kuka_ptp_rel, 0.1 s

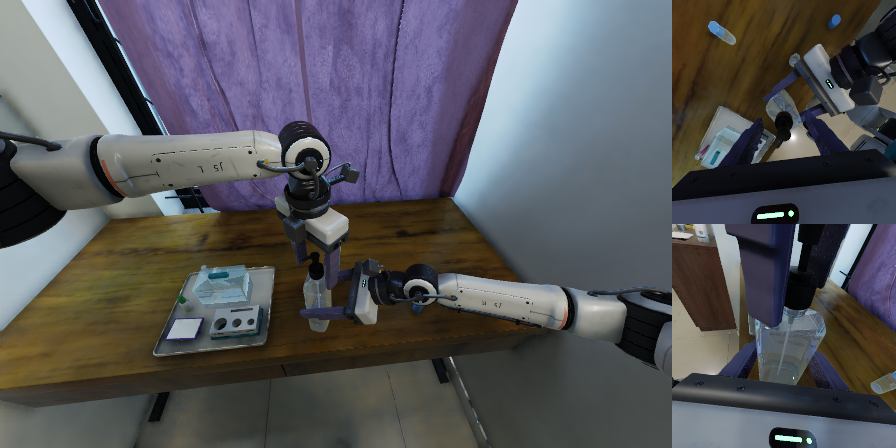R joints 50 45 -83 107 -103 20 -23, 447 18 108, 28 82 -50, 95 -32 1, 78. L joints 98 13 -94 91 -83 87 28, 440 3 223, 0 0 -100, -75 -66 0, 78. Torso joints 380. Base. Head -6 42. Camera 153 -9 606, 74 -8 -67, -10 -99 0

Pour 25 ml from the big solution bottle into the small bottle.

R: GRIP(72.7)
L: PTP_REL {A1 -0.30, A2 0.04, A3 0.50, A4 -0.04, A5 -0.25, A6 0.44, A7 -11.28}
